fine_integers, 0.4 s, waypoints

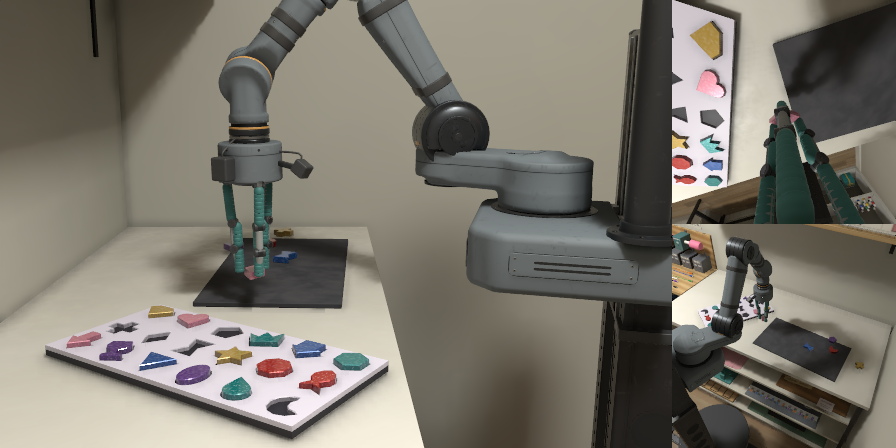R 505 59 900, -1 -1 -100, 64 -77 0, 32. Base. Camera 73 1086 1197, 27 -94 -20, -96 -28 0
50504,5876,89986,29490,10667,-210,3201,0,0,0

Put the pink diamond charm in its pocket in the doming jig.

55601,19729,89321,30781,6355,-131,2342,5,-5,0
